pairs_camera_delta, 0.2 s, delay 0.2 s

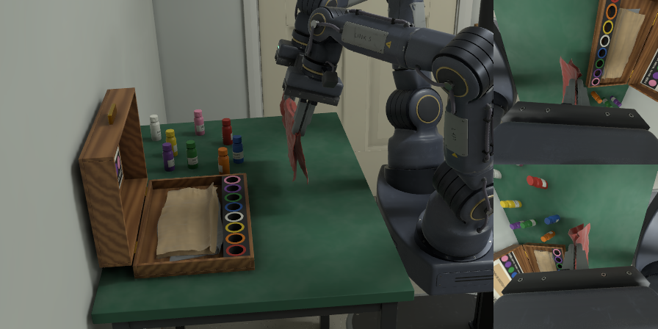R 101 -160 1508, -24 87 44, 97 19 15, 3. L 108 -74 1341, -24 87 43, -97 -20 -15, 3. Base. Camera 734, -6 -89 -46

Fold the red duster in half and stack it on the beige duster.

R: position x=-18 y=+23 z=-51 rotation rx=-0.3 ry=-1.6 rz=+3.4 grip=-3 | L: position x=-17 y=+24 z=-51 rotation rx=-0.5 ry=-1.8 rz=+3.0 grip=-1 | base forward=+0 left=+0 turn_left=+0.0
